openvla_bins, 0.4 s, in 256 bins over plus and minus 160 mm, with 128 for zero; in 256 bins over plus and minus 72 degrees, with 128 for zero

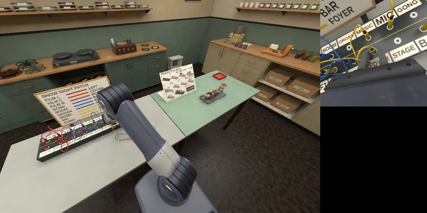R -366 102 869, -23 13 96, 93 -25 26, 26. Base. Head -31 45. Camera 762, 0 -71 -71

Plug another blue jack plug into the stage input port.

138 113 79 129 128 125 60 128 128 128 128 128
